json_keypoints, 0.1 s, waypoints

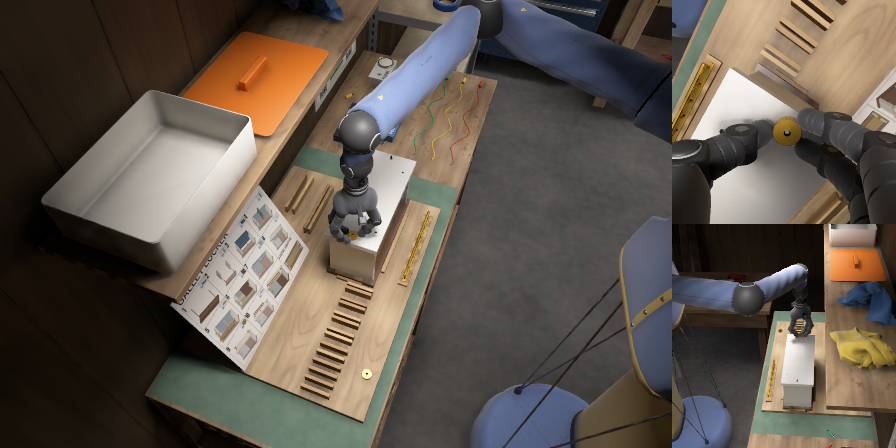R 794 -170 235, 0 0 -100, 94 35 0, 20, tips 0 -22 177, 15 21 178, -15 21 178. Base. Camera 660 635 1332, 14 -59 -79, -98 -21 -1
{"arm": {"points": [793.9, -170.1, 354.6, 774.9, -176.8, 234.6, 812.8, -162.7, 234.6], "thumb": [0.0, -21.7, 177.0], "index": [15.2, 21.0, 177.9], "middle": [-15.2, 21.4, 177.8]}, "base": [0.0, 0.0, 0.000]}

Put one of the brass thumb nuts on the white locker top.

{"arm": {"points": [795.6, -171.4, 353.8, 781.3, -190.9, 233.8, 809.0, -150.7, 233.9], "thumb": [0.0, -26.7, 176.0], "index": [15.2, 24.7, 177.9], "middle": [-15.2, 25.3, 177.8]}, "base": [0.1, 0.1, 0.001]}
